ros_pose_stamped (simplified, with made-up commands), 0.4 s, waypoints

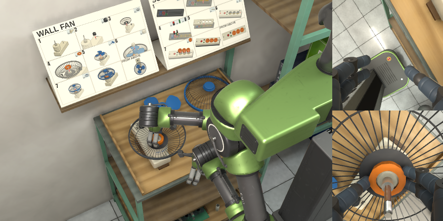R 478 270 1013, 0 1 -100, -68 74 1, 45, tips 0 -33 145, 12 30 146, -12 30 147. L 265 223 997, 3 21 -98, 79 -61 -10, 51, tips 0 35 145, 12 -34 147, -12 -34 147. Base. Camera -407 675 2354, 57 -29 -77, -47 -88 -1
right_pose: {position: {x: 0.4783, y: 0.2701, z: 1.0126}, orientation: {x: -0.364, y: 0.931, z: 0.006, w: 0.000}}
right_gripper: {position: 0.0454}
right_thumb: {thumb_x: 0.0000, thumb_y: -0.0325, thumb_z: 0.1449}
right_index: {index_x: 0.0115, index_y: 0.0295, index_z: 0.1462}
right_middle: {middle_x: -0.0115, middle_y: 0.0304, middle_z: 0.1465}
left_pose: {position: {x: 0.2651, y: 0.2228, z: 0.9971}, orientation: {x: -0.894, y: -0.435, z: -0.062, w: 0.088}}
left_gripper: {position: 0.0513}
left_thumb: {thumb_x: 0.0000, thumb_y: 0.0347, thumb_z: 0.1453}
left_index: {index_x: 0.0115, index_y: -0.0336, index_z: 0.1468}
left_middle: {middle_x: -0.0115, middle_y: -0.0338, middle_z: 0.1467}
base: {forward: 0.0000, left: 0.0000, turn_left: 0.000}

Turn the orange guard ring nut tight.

right_pose: {position: {x: 0.4793, y: 0.2706, z: 1.0125}, orientation: {x: -0.433, y: 0.901, z: 0.002, w: 0.003}}
right_gripper: {position: 0.0519}
right_thumb: {thumb_x: 0.0000, thumb_y: -0.0365, thumb_z: 0.1448}
right_index: {index_x: 0.0115, index_y: 0.0334, index_z: 0.1461}
right_middle: {middle_x: -0.0115, middle_y: 0.0343, middle_z: 0.1464}
left_pose: {position: {x: 0.2655, y: 0.2232, z: 0.9969}, orientation: {x: -0.894, y: -0.435, z: -0.062, w: 0.088}}
left_gripper: {position: 0.0518}
left_thumb: {thumb_x: 0.0000, thumb_y: 0.0347, thumb_z: 0.1459}
left_index: {index_x: 0.0115, index_y: -0.0339, index_z: 0.1468}
left_middle: {middle_x: -0.0115, middle_y: -0.0334, middle_z: 0.1470}
base: {forward: 0.0001, left: 0.0000, turn_left: 0.000}
